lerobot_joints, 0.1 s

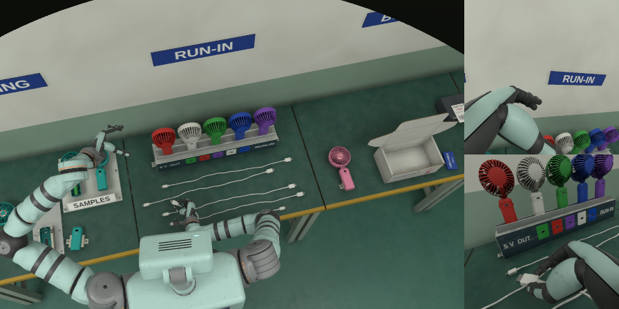R joints 34 26 -85 102 122 95 -43, 397 -15 66, 56 60 -57, 72 -70 -2, 5, tips 13 27 104, 14 51 106, 5 38 53. L joints 87 73 -43 114 107 -69 115, 459 98 598, 8 -80 -59, -99 -12 1, 81, tips 13 10 103, 18 -89 104, 3 -89 105. Torso joints 372. Base. Camera -215 -59 1894, 39 -11 -91, -23 -97 2
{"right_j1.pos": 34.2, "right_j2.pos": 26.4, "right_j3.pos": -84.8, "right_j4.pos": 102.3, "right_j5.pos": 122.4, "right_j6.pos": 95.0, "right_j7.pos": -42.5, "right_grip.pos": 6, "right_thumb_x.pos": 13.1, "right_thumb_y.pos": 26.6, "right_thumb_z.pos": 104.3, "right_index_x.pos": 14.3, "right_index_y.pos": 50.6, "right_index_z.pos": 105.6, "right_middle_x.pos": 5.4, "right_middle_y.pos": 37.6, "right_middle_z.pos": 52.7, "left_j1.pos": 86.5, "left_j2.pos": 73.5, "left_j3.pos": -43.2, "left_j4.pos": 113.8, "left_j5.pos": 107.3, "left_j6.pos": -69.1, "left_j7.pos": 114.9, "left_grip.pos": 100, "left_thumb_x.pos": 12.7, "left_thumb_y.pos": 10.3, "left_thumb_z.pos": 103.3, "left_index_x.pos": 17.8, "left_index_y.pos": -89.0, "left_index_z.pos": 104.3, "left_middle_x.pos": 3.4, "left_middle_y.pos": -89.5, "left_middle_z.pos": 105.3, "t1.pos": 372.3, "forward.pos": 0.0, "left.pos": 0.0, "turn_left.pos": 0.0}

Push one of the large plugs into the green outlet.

{"right_j1.pos": 33.7, "right_j2.pos": 25.0, "right_j3.pos": -81.5, "right_j4.pos": 99.2, "right_j5.pos": 120.5, "right_j6.pos": 101.6, "right_j7.pos": -43.6, "right_grip.pos": 0, "right_thumb_x.pos": 15.0, "right_thumb_y.pos": 42.1, "right_thumb_z.pos": 99.4, "right_index_x.pos": 16.0, "right_index_y.pos": 35.6, "right_index_z.pos": 99.7, "right_middle_x.pos": 5.3, "right_middle_y.pos": 37.6, "right_middle_z.pos": 52.6, "left_j1.pos": 86.5, "left_j2.pos": 73.5, "left_j3.pos": -43.2, "left_j4.pos": 113.8, "left_j5.pos": 107.3, "left_j6.pos": -69.1, "left_j7.pos": 114.9, "left_grip.pos": 100, "left_thumb_x.pos": 12.7, "left_thumb_y.pos": 10.2, "left_thumb_z.pos": 103.3, "left_index_x.pos": 17.8, "left_index_y.pos": -89.0, "left_index_z.pos": 104.3, "left_middle_x.pos": 3.4, "left_middle_y.pos": -89.4, "left_middle_z.pos": 105.3, "t1.pos": 372.3, "forward.pos": -0.1, "left.pos": 0.0, "turn_left.pos": 0.0}
